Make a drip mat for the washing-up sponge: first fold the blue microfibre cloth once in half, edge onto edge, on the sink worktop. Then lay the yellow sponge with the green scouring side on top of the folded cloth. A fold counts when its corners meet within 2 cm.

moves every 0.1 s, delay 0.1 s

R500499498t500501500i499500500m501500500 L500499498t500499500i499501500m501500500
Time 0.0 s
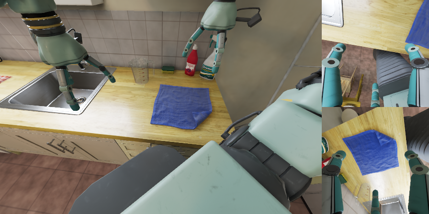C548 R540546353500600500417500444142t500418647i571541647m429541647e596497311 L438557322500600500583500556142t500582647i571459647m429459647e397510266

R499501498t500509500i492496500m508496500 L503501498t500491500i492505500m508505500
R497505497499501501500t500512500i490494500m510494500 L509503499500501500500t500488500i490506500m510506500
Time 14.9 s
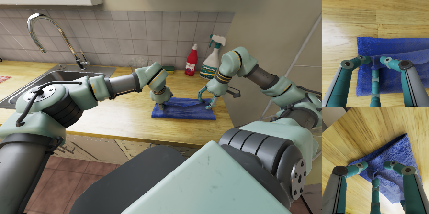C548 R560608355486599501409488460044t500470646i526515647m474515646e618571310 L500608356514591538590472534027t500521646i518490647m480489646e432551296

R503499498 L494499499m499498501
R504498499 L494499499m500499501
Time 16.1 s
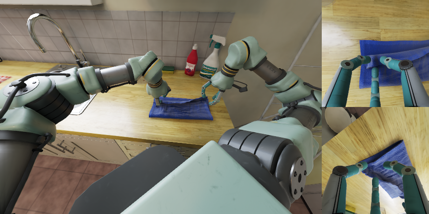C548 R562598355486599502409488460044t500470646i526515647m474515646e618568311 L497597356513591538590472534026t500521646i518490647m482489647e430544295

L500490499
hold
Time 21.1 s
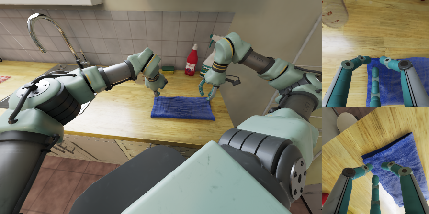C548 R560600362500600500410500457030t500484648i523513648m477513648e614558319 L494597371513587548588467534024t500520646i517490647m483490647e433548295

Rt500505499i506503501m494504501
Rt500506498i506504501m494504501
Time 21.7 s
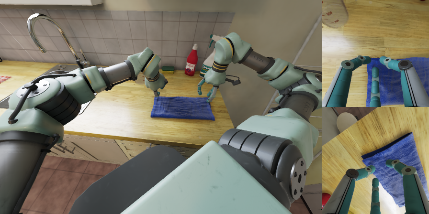C548 R560600362500600500410500457040t500491646i533519650m468519650e614558319 L494597371513587548588467534024t500520646i517490647m483490647e433548295

Ri506503500m494504500
Ri506504500m494504500
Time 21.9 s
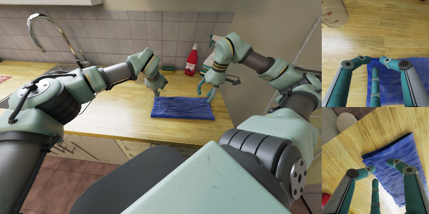C548 R560600362500600500410500457046t500492646i537521651m463521651e614558320 L494597371513587548588467534024t500520646i517490647m483490647e433548295

R498495501501499499500i506504500m494504500 L498495496
R495490506503496498500i506504500m494504500 L496489491499500501500
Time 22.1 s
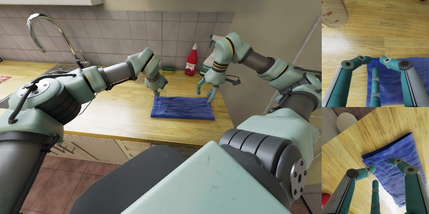C548 R560599362500600500410500457052t500492646i541524651m460524651e614558320 L494597370513587548588468534024t500520646i517490647m483490647e433548295

R490483513505493496500i506503500m494503500 L491480483496500501500
R484477520508489494500i506503500m493503500 L483472473494500502500
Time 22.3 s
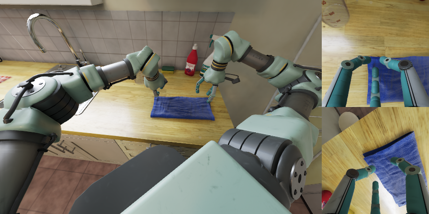C548 R559598363502600502411502455056t500492646i543525651m457525651e613557321 L493595369513587547588468535024t500520646i517490647m483490647e432547295

R479474527510487493500i506503499m493503499 L475468466492501502500
R476474532511486492500i506504499m494504499e477468523 L467467461492501503500
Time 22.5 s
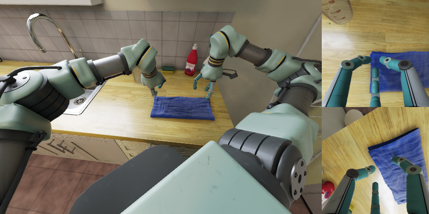C548 R555592369506599509416510446063t500492646i548527651m452527651e608548326 L488589362511590542589472536024t500520646i517490647m483490647e426539293

R475476534512485492500i506504499m494504499e475471522 L462469459491501503500
R475479536512484492500i506504499m494504499e472474522 L459471458490501503500
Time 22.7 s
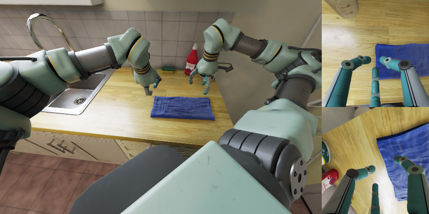C548 R551588377511598517422519440069t500492646i551530650m449530650e604543330 L482583355510592537590475537024t500520646i517490647m483490647e420534290

R475481537512485492500i506503499m494504499 L458473459490502503500
R474483537512485492500i506503499m494504499 L457474459490502503500
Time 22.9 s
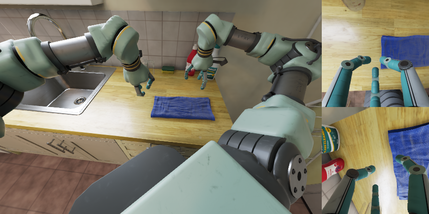C548 R548585382513596524428525435073t500492646i554531650m446531650e602540332 L476579349509594533590478538024t500520646i517490647m483490647e416531288

R474485537512485492500i506503498m494504498 L456475459490501503500
R474487538512485493500i506504498m494503498e471479515 L455476459490501503500
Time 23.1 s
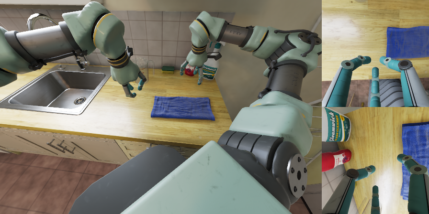C548 R542582392516593534439536430080t500492646i558534649m441534649e594534337 L466574339507596525591483538024t500520646i517490647m483490647e407524280

R474488538512485493500i506504498m494503498e470478513 L454477459490501503500
R473489538512485492500m495502499e470480512 L454478460490501503500
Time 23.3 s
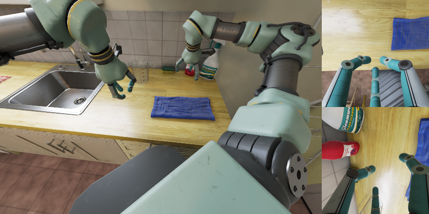C548 R537580400516589542447544427085t500492646i562536647m438536648e588529340 L457569332505598519592487538024t500520646i517490647m483490647e401520275

R473491538512484492500i503502499m496502499e469482512 L454479460490501503500
R473493539512484492500i503501499e469486512 L453479461490501503500
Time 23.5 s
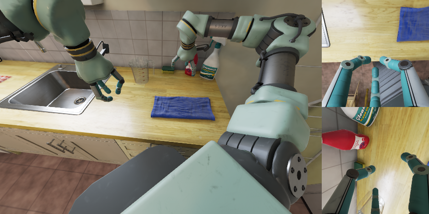C548 R532578407517585550458552426089t500492646i564537647m435537647e583526342 L448566324504599513592491538024t500520646i517490647m483490647e395517268

R474493539512485492500i502501500e469488511 L456481463491502503500
R474494539512485492500e469492511 L461483467492501503500
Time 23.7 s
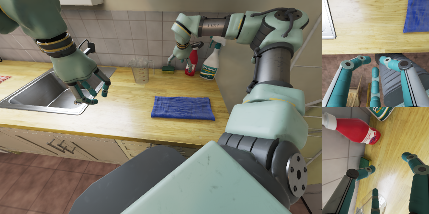C548 R527577415515580558468560426090t500492646i565538646m434538647e577523344 L440562317502600507593495538024t500520646i517490647m483490647e391514262

R474495539512485492500e468492510 L470487474493501502500
R474496539512485493500e469497511 L480491482
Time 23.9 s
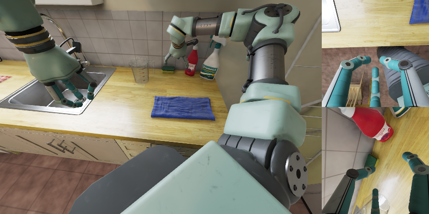C548 R522576423514575565479567428091t500492646i566538647m434538647e572521346 L433560312501600503593498537024t500520646i517490647m483490647e388511257

R475497538510487494500 L489495489497500501500
R477498535507491496500
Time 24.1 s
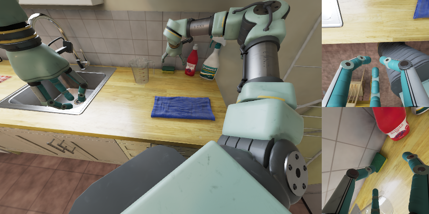C548 R517576431511569571488572432091t500492646i566538647m434538647e566521347 L431559310500600501593499537024t500520646i517490647m483490647e387510255

R481498528504495498500
R487498519
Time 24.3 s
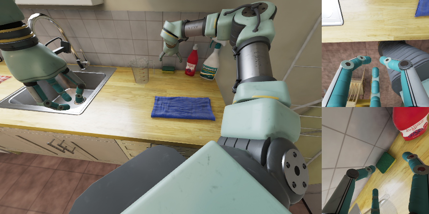C548 R513576437509567573492574433091t500492646i566538647m434538647e561522349 L431559309500600500593500537024t500520646i517490647m483490647e387510255

R493498510
hold
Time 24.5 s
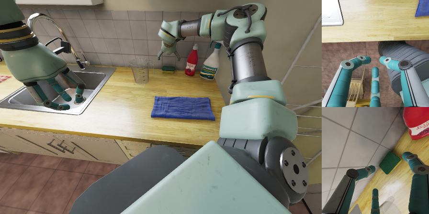C548 R511576440509567574492574433091t500492646i566538647m434538647e559523350 L431559309500600500593500537024t500520646i517490647m483490647e387510255

hold
hold
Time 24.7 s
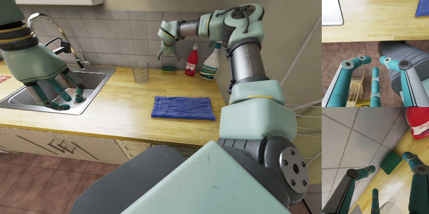C548 R511576440509567574492574434091t500492646i566538647m434538647e558523350 L431559309500600500593500537024t500520646i517490647m483490647e387510255

R500498498
hold
R499498498
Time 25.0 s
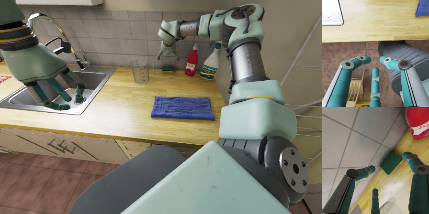C548 R511576440509567574492574434091t500492646i566538647m434538647e558523350 L431559309500600500593500537024t500520646i517490647m483490647e387510255

hold
hold
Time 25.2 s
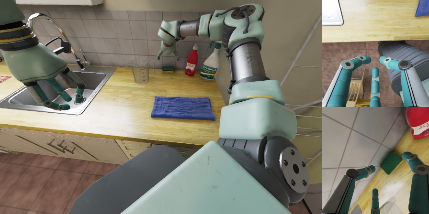C548 R511576440509567574492574434091t500492646i566538647m434538647e558523350 L431559309500600500593500537024t500520646i517490647m483490647e387510255

hold
R499500498 L500501498
R499506498e496511502 L500507498e499513503
R499515498e496520502 L499516498e499521503
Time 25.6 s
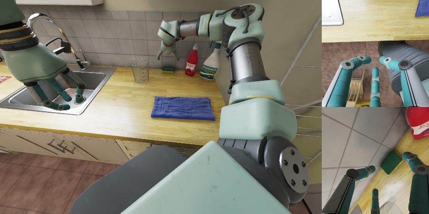C548 R511576440509567574492574434091t500492646i566538647m434538647e558524350 L431559309500600500593500537024t500520646i517490647m483490647e387511255

R500524498e496527502 L499525499e499528502
R500526499e496528502 L499527499e500528502
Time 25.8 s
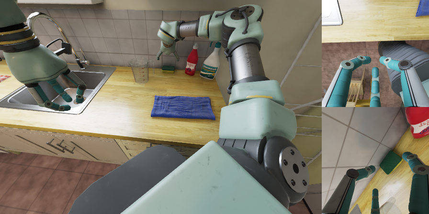C548 R511577440509567574492574434091t500492646i566538647m434538647e558525351 L431559309500600500593500537024t500520646i517490647m483490647e387513255

R500525498e496527502 L500527499e500528502
R500522498e496526501 L500523498e500525501
